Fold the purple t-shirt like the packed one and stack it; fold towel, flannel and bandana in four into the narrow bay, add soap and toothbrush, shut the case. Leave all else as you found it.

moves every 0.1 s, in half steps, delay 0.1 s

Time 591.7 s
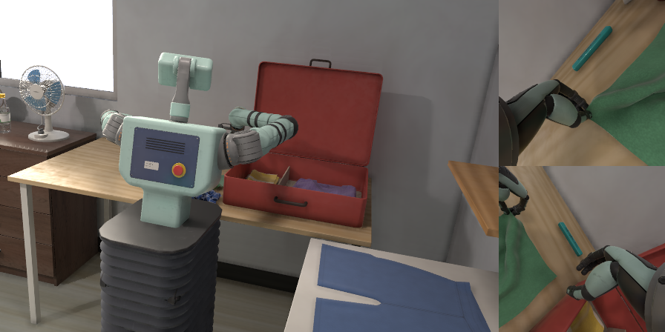C518 R492654765500600500494500600032t513517604i518561605m504562605e543604686 L434680781500600500475500403000t513466603i517453605m503454604e364619722

R487552513502512501500e470526517 Li499518491
R487552513503512500500
R487554513501512498500
R487550513500510500500
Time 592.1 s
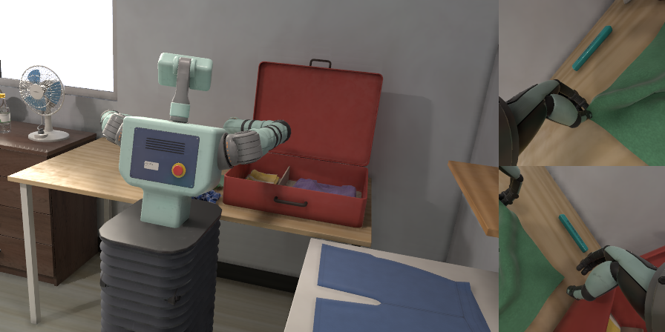C518 R488666768500600500504500600032t513517604i518561605m504562605e537610690 L433680781500600500475500403000t514466603i518454605m503454604e363619722

R493542505
R498532499
R500528497503500500500
R501528496
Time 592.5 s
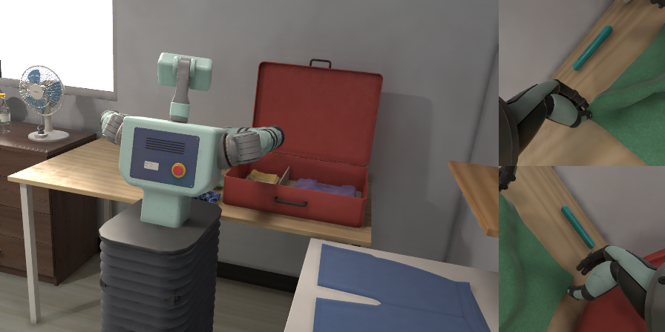C518 R486677770500600499508501600032t513517604i518561605m504562605e532616691 L433680781500600500475500403000t514466603i518454605m503454604e363619722

R501528496
R500530497
R498528499
R500524497
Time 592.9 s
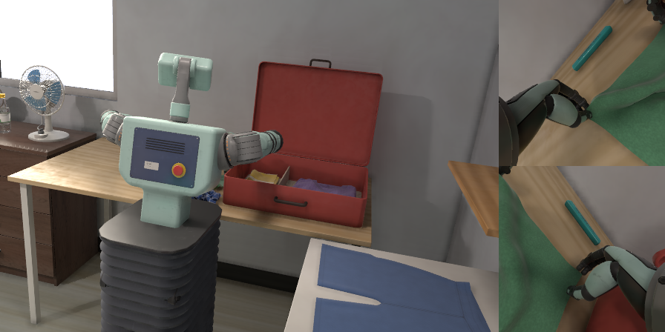C518 R486684770500600500508500600032t513517604i518561605m504562605e531620691 L433680781500600500475500403000t514466603i518454605m503454604e363619722

R503514497
hold
hold
Rm500499500
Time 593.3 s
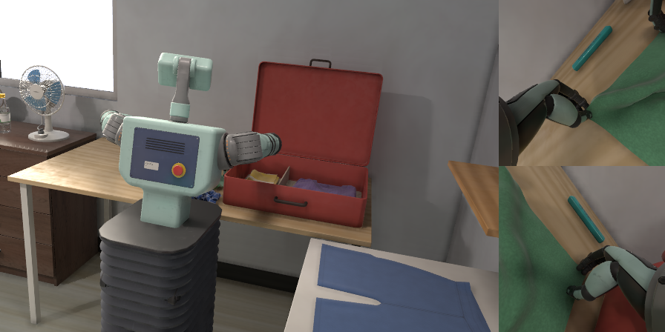C518 R486687771500600500508500600032t513517604i518561605m504562605e530623691 L433680781500600500475500403000t514466603i518454605m503454604e363619722

hold
R500500497t500501500
hold
R501500496
R501502496m499500501
hold
R501502498
hold
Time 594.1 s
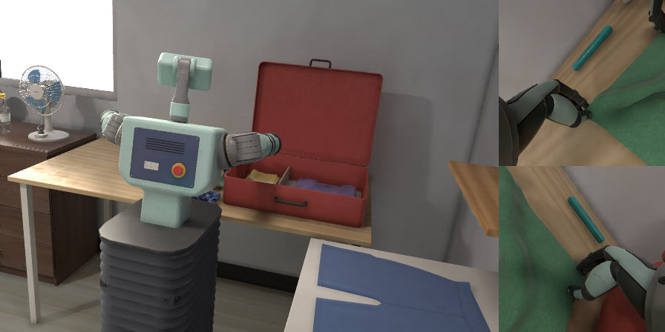C518 R486688770500600501508499600032t513517604i518562605m503561606e530623691 L433680781500600500475500403000t514466603i518454605m503454604e363619722

hold
Rt500501501
hold
Rm500501500
Ri500501500
hold
Rm500501500
Rt500500499
hold
Rt500503499
Rt500508499i500497500m500498500
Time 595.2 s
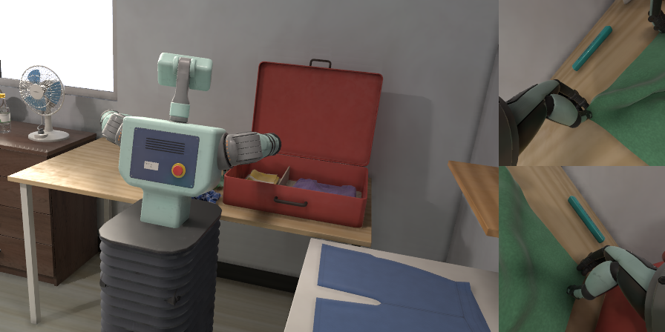C518 R486688771500600500508500600032t513517604i518561605m503561605e530623691 L433680781500600500475500403000t514466603i518454605m503454604e364619722

Rt501515497i500492498m500496499
Rt502521494i500487497m500494498
Rt503522492i500485496m500492498
R500502497t502515494
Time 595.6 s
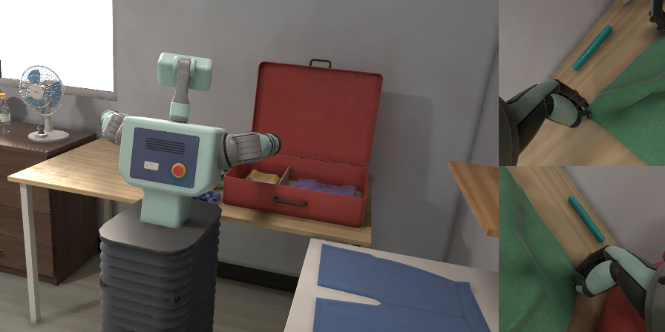C518 R486688771500600500508500600008t514533601i518552603m503556604e530623691 L433680781500600500475500403000t514466603i518454605m503454604e364619722

Rt500507499i500494499
R501500496t500502501i500498500m500499501
Rt499499501i500499500m500500501
R501502498t499498501i500499500
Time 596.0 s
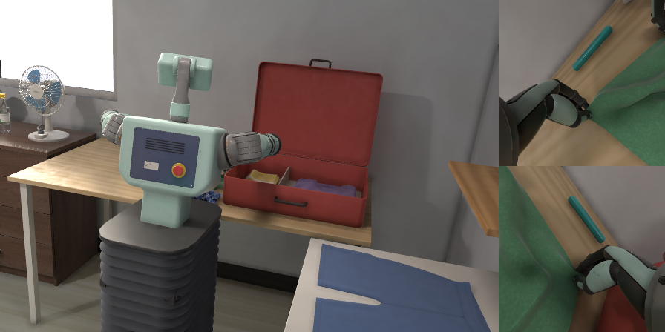C518 R486688771500600501508499600003t514537601i518551604m503553604e530623691 L433680780500600500475500403000t514466603i518454605m503454604e363619722

Rt499497502m500500501
Rt499495502i500501501m500501501
Rt499491503i500502502m500500502
R501504498t500497501i500502501m500501501
Rt500504499i500498500m500499500
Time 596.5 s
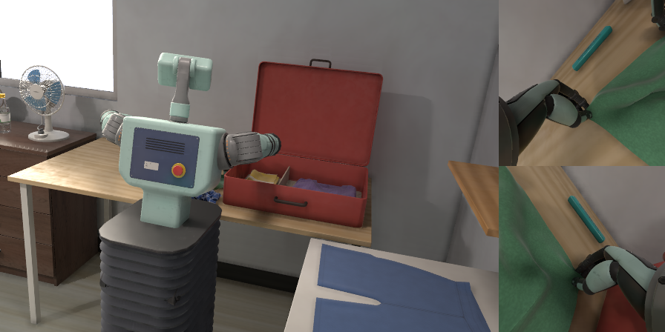C518 R486688771500600501508499600006t513532603i518550604m503552605e530623691 L433680780500600500475500403000t514466603i518454605m503454604e364619722

R501504498t501513495i500493497m500496498
R501502498t502520491i499488495m500494497
Rt503521489i499487494m500493497
Rt503521489i499487494
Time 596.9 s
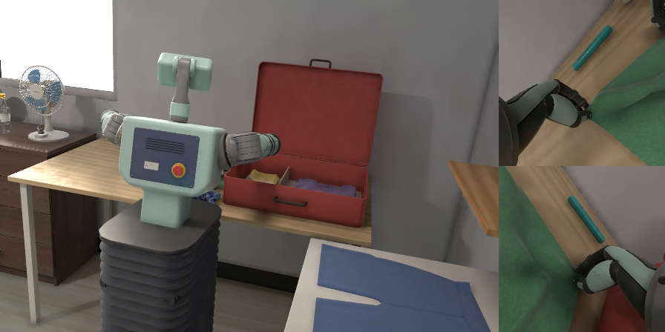C518 R486688771500600500508500600001t513536602i517549604m503549603e529623691 L433680781500600500475500403000t514466603i518454605m503454604e364619722

R503502497i500486494
Rt503521489
Rm501495498
R501502498m501495498
Rt502522489
Rm500495498
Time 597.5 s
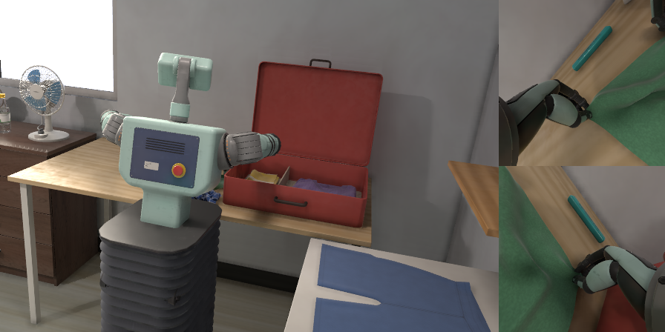C518 R486688771500600501508499600000t514536602i519549604m504548603e529623691 L433680780500600500475500403000t514466603i518454605m503454604e364619722

hold
Ri498485494m500494498
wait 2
R498494496 L500494500
R497484495499502502500t502523488 L502490501e506490502
R497478497499504502500i497484493m500494497 L502486501
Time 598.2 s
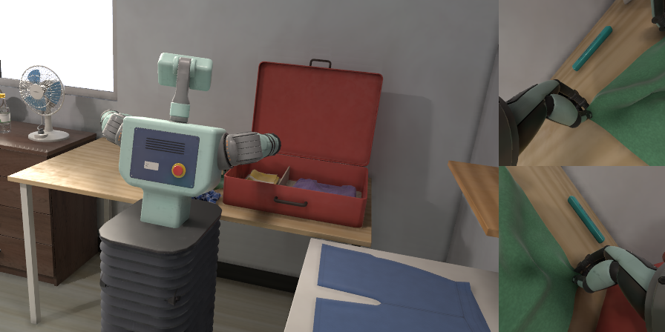C518 R486687771500600500508500600000t514536603i519549604m504548604e530623691 L433680781500600500475500403000t514466603i518454605m503454604e364619722

R497474495500504500500 L500484500
R495474493 L500488497
R497470495500502500500 L500484497
R495460491500504500500 L497470495500502500500
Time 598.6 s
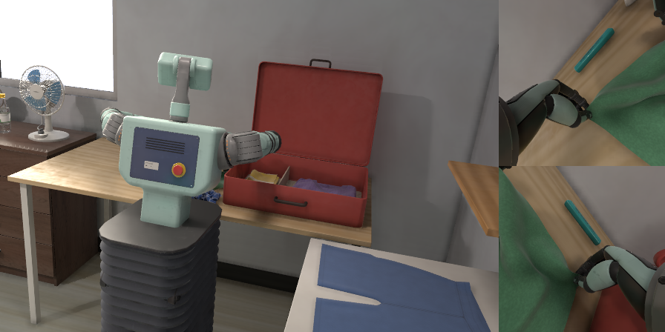C518 R485683771500600500511500599000t512537602i515549604m503547603e530621691 L433678781500600500475500403000t514466603i518454605m503454604e364616723

R492446485500504500500 L493454489500504500500
R488438483 L490444487500504500500
R487438481499502502500 L489444485500506500500
R490438481499504502500 L490446487
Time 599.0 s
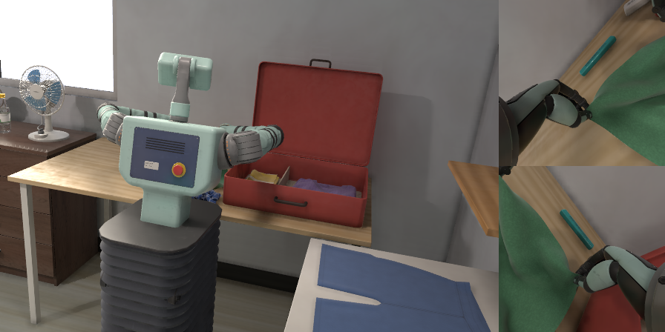C518 R483671768500600500513500599000t512537602i515549604m503547603e532615691 L432668780500600500472500404000t514466603i518454605m503454604e360612722

R488438483 L490446487499504502500
R488440483498502499500e496462502 L490446487499504502500
R491440482e496460502 L490444487500506500500
R490438481500502500500 L490444487
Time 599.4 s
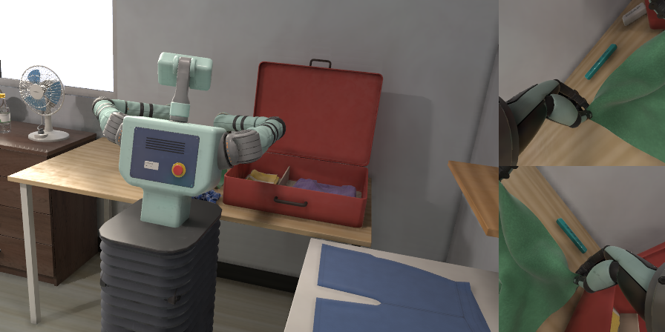C518 R480658765500600500515500599000t512537602i515549604m503547603e533606691 L429657777500600500469500405000t514466603i518454605m503455604e356606720

R488438483500504500500 L490444487500504500500
R492436485 L493440486
R494438485 L496438486
R496438483 L496438486
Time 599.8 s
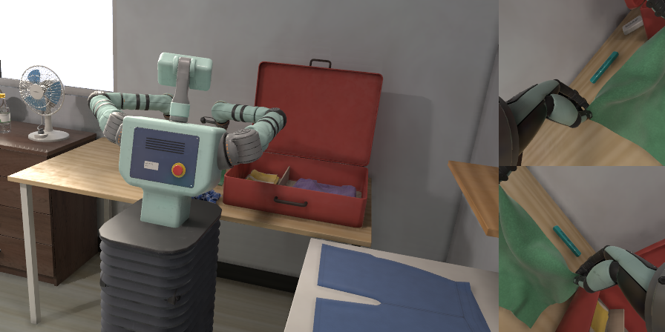C518 R478645761500600500517500599000t511537602i515549604m503547603e532598691 L427644775500600500467500406000t514466603i518454605m503455604e353600717

R497436485 L494436485
R496436486 L497436485
R496436486 L497436485
R497436485 L496436486
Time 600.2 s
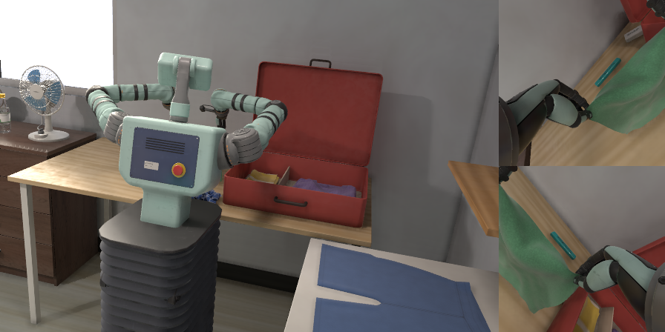C518 R477632759500600500517500599000t511537602i515549604m503547603e532590689 L426631772500600500467500406000t514466603i518454605m503455604e352594715

R496436483 L496436486
R494436485 L496436483
R496442486 L497440485
R499464489 L498462490
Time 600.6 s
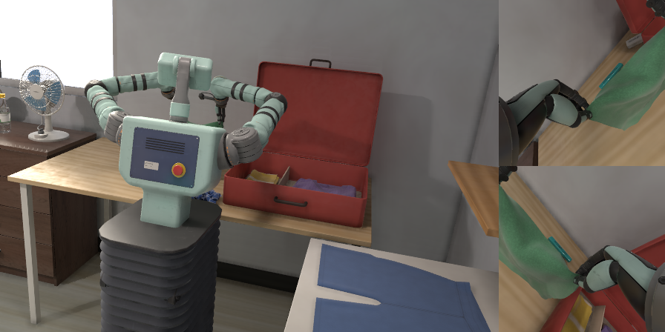C518 R475618756500600500517500599000t511537602i515549604m503547603e531582687 L425617769500600500467500406000t514466603i518454605m503455604e351588713

R501486496
hold
R501498498
hold
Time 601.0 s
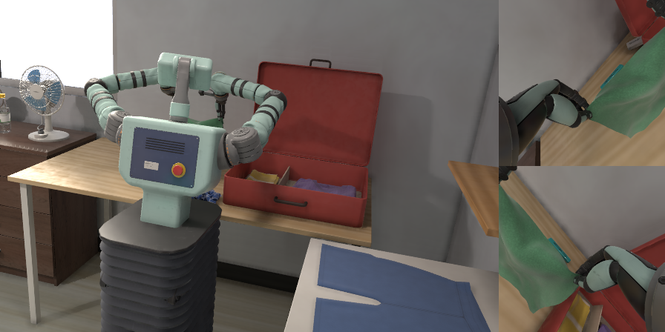C518 R475615755500600499517501599000t511537602i515549604m503547603e531580687 L424615769500600500467500406000t514466603i518454605m503455604e351586713

hold
R502496494 L502494494
L505496494
L504496495
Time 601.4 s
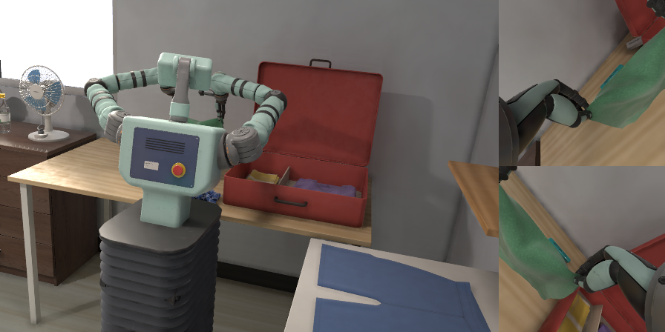C518 R475615755500600500517500599000t511537602i515549604m503547603e531580687 L424614768500600500467500406000t514466603i518454605m503455604e351586713

hold
hold
hold
hold
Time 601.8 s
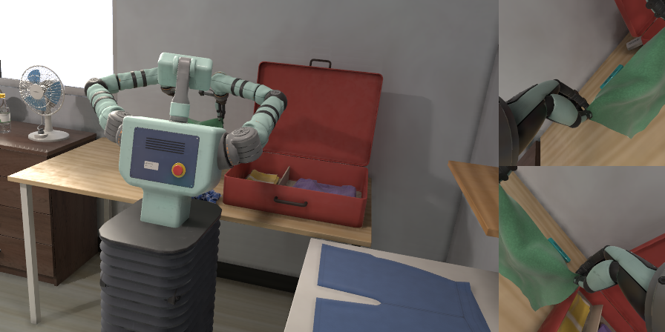C518 R475615755500600500517500599000t511537602i515549604m503547603e531580687 L425614768500600500467500406000t514466603i518454605m503455604e351586713

hold
hold
B500504500
B500512500
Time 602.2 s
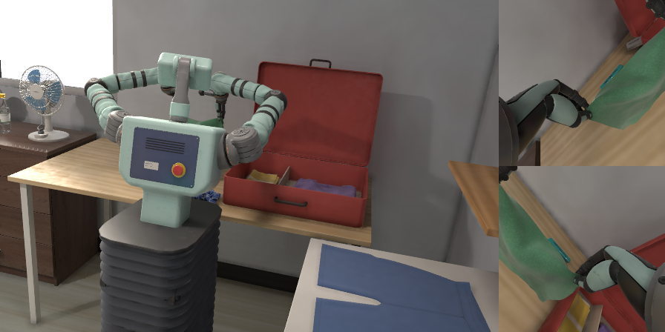C518 R475615755500600500517500599000t511537602i515549604m503547603e531580687 L425614768500600500467500406000t514466603i518454605m503455604e351586713

R497496497 B500523501
B500535501
B499544501
B499552502
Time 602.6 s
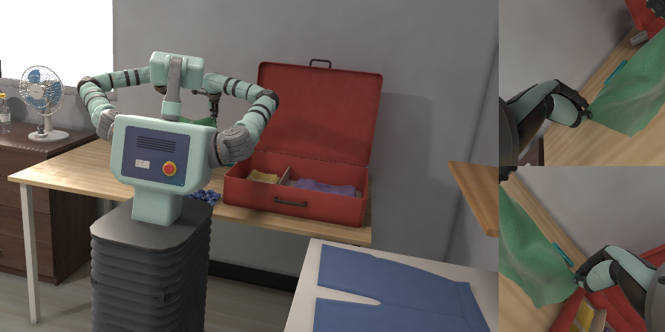C518 R464615758500600500517500599000t511537602i515549604m503547603e521580689 L414614771499600500467500406000t514466603i518454605m503455604e342586715

B500558503
B500562502
B499564502
B499565502
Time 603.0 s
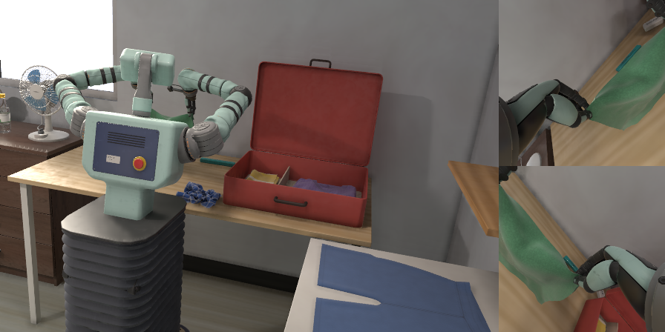C518 R437615765500600500516500599000t511537602i515549604m503547603e497580696 L387614778500600500468500405000t514466603i518454605m503455604e317586721

B499562502
B499558503
B500553502
B500545501
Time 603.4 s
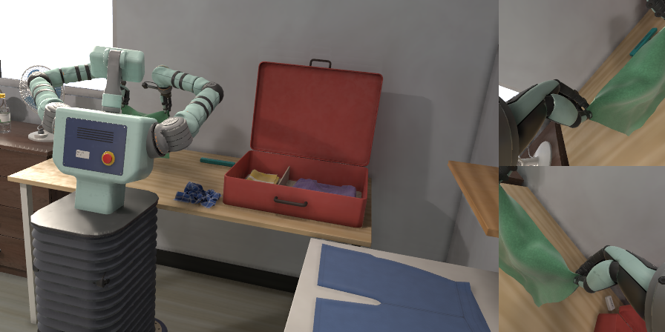C518 R409615772500600500515500599000t512537602i515549604m503547603e470580704 L358615785500600500468500405000t514466603i518454605m503455604e290586727

B500535501
B500525501
B500514501
hold
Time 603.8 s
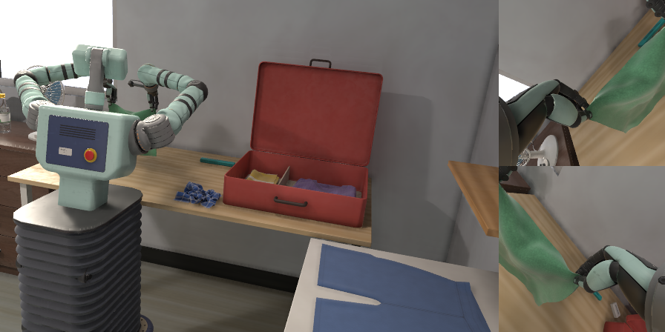C518 R396615776500600499515500599000t512537602i515549604m503547603e454580708 L345615788500600500468500405000t514466603i518454605m503455604e274586731

hold
hold
hold
hold
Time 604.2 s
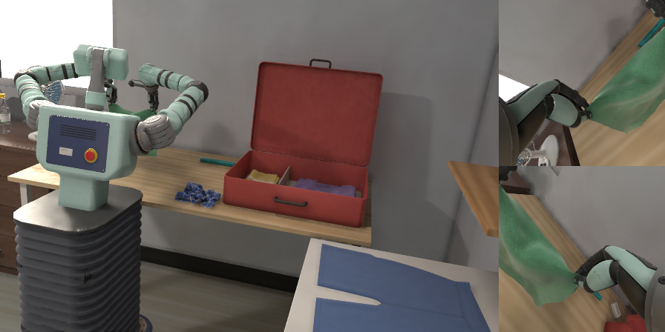C518 R396615776500600500515500599000t512537602i515549604m503547603e453580708 L345614788500600500468500405000t514466603i518454605m503455604e273586731

hold
hold
hold
hold
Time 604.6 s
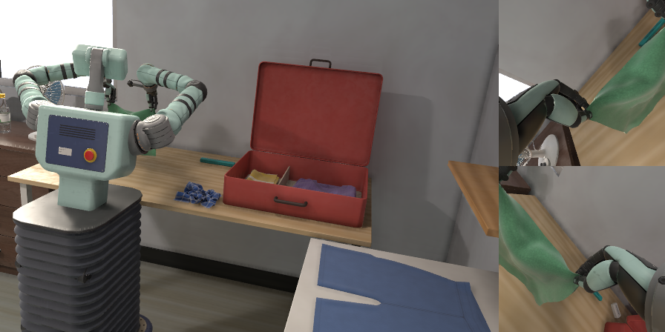C518 R395615776500600500515500599000t512537602i515549604m503547603e453580709 L344614788500600500469500405000t514466603i518454605m503455604e273586731

hold
hold
hold
hold
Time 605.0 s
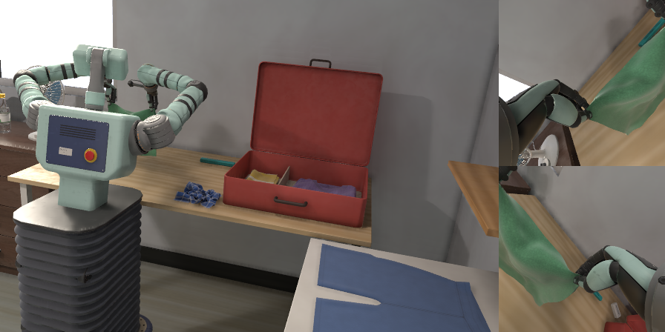C518 R396615776500600500515500599000t512537602i515549604m503547603e453580709 L345614788500600500469500405000t514466603i518454605m503455604e273586731

hold
hold
hold
hold
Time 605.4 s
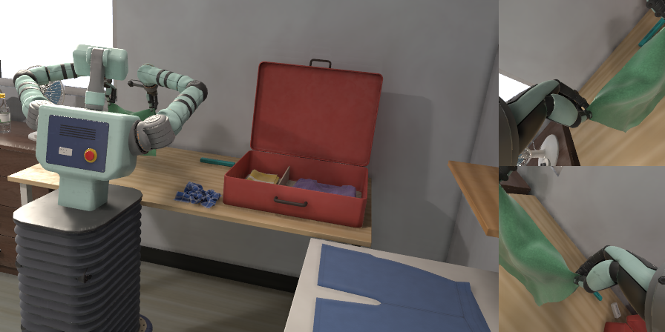C518 R396615776500600500515500599000t512537602i515549604m503547603e453580709 L345614788500600500469500405000t514466603i518454605m503455604e273586731

R517504511 L515504513
R532512527 L530512530
R540518536 L536518538
R540516536 L538518539500502500500
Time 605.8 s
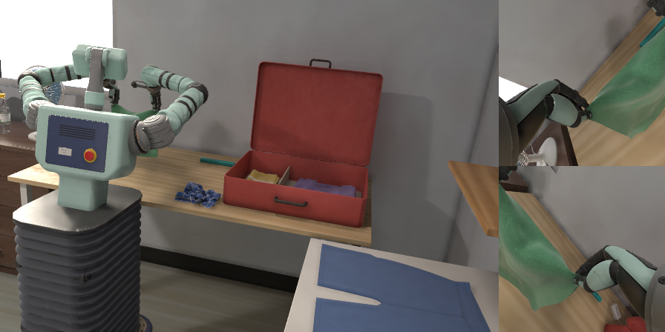C518 R400617780500600499515501599000t512537602i515549604m503547603e454582709 L349617793500600500468500405000t514466603i518454605m503455604e276587734

R537514533502502501500 L536514535
R537514531 L534512534
R537514531 L534514534
R537514533 L534516534
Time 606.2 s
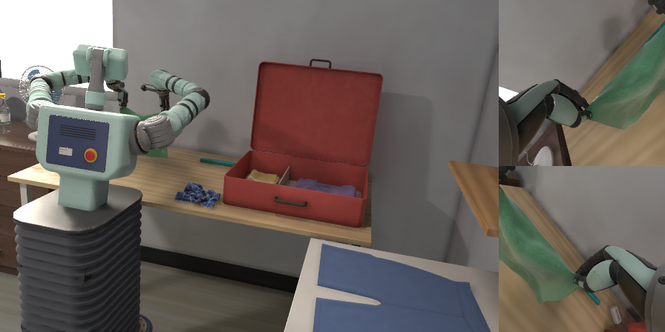C518 R408621789499600499516501599000t512537602i515549604m503547603e455587710 L356621802500600499468499405000t514466603i518454605m503455604e285590740

R537514533501502498500 L535516537503502500500
R537514533 L535514537
R538516532 L535514537
R534516528 L531516531
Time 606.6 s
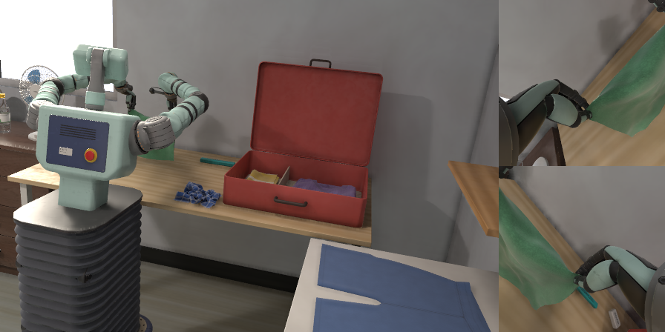C518 R416625797500600499516501599000t512537602i515549604m503547603e454591712 L364625810500600499467499406000t514466603i518454605m503455604e295594744

R519518508 L518518512
R502520488 L503520490
R495520481 L495520481
R495520478 L494520479
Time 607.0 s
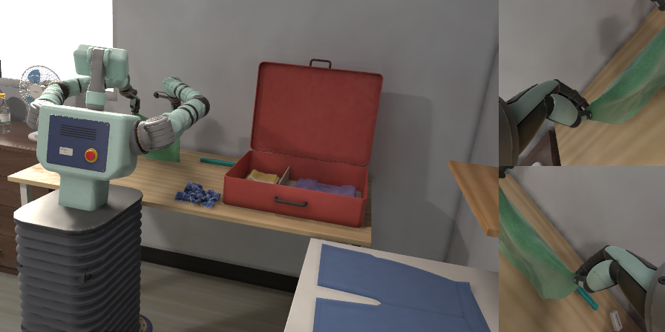C518 R420630799500600500516500599000t512537602i515549604m503547603e455595712 L367630812500600500467500406000t514466603i518454605m503455604e300596746

R493518474 L493520474
R493516468 L493516468
R492516465 L492514465
R491514464 L492514462
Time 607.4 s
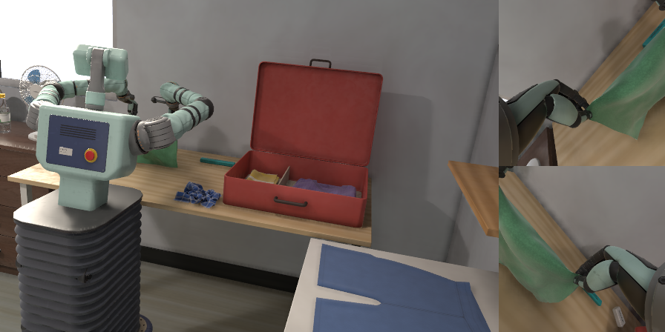C518 R418635793500600500516500599000t512537602i515549604m503547603e460596710 L365635807500600500467500406000t514466603i518454605m503455604e295598745

R491514464 L491512464
R492514465 L491514467
R492514465 L491514467
R492514465 L492514465
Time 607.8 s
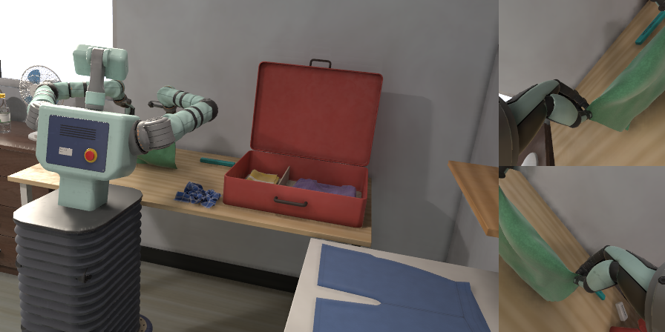C518 R416639786500600500516500599000t512537602i515549604m503547603e464597708 L363639799500600500467500406000t514466603i518454605m503455604e289599743

R492514465 L492514465
R492514465 L492514465
R492514465 L492514465
R491516464e507496495 L491514464
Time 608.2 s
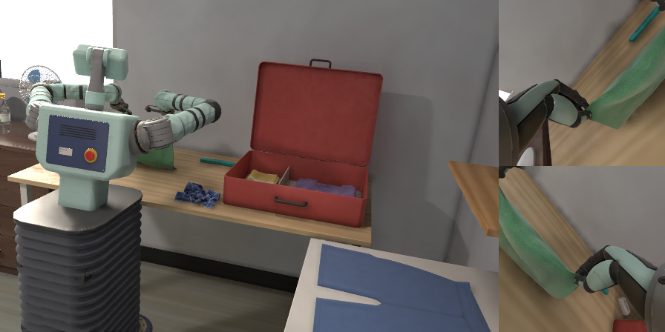C518 R414643778500600500517500599000t512537602i515549604m503547603e467598706 L362643792500600501467500406000t514466603i518454605m503455604e285600741

R492518465e507500495 L491518467
R493518468 L493522468
R493522468 L493522468
R493524468 L493522468
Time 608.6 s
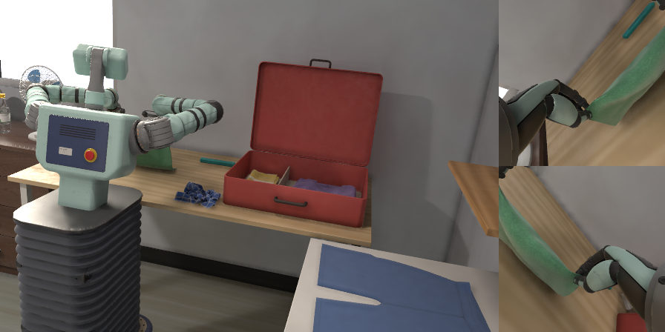C518 R413648771500600500517500599000t512537602i515549604m503547603e470598705 L360648785500600500467500406000t514466603i518454605m503455604e281601740

R493522468 L493522468
R493522468 L493520468
R493522468 L493522468
R493522468 L493522468
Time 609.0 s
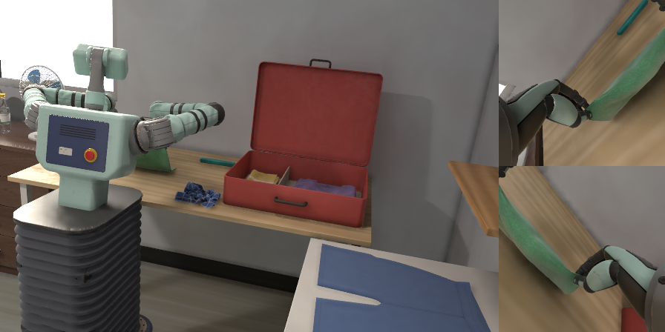C518 R411653765500600500516500599000t512537602i515549604m503547603e471600704 L358653779500600500467500406000t514466603i518454605m503455604e278602738

R493522468 L493522468
R493522468 L493522468
R493522468 L493522468e493504496
R491522467 L493522468
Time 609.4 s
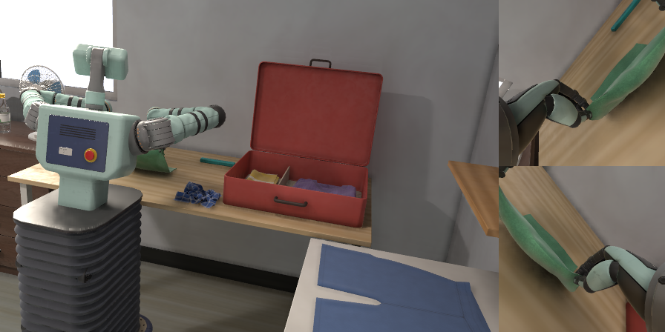C518 R409659758500600500517500599000t512537602i515549604m503547603e472602703 L356659772500600500467500406000t514466603i518454605m503455604e275605737

R491522470 L493522468
R491522470 L493522468
R493522468 L493522468
R494520469 L493520471
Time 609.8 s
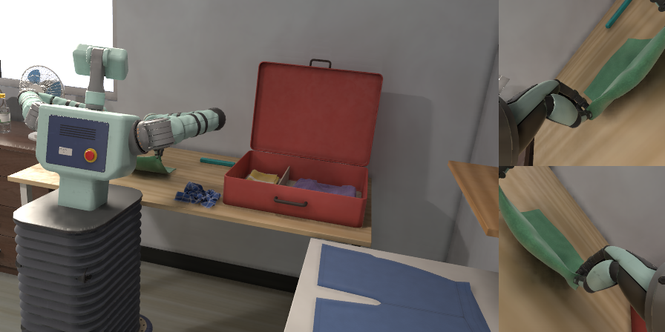C518 R407665752500600500517500599000t512537602i515549604m503547603e473605703 L355664765500600500467500406000t514466603i518454605m503455604e273606736

R495512481 L495510481
hold
L500498497
hold
hold
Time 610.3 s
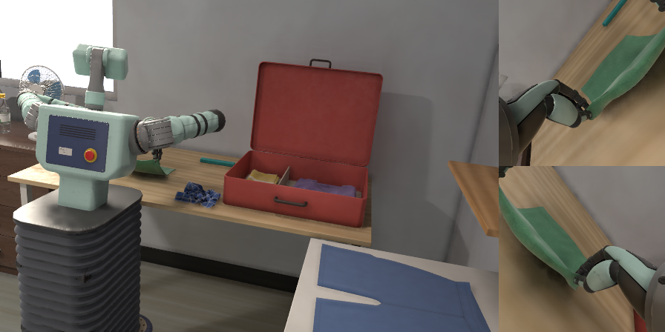C518 R406667749500600500517500599000t512537602i515549604m503547603e472606703 L354667762500600500467500406000t514466603i518454605m503455604e272608735

hold
L500496500
R498496499
L500498500
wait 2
